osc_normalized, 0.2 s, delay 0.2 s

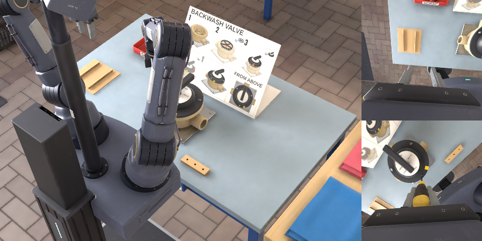R 334 28 253, 0 -1 -100, -68 -74 1, 29. L 325 377 307, 0 0 -100, 0 -100 0, 46. Base. Camera -645 -980 1540, 50 47 -73, 65 -76 -5

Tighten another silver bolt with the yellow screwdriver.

[0.001, -0.003, 0.000, 0.000, 0.012, -0.219, 1.00, -0.001, 0.002, -0.001, 0.000, 0.000, 0.000, 0.17, 0.000, 0.000, 0.000]
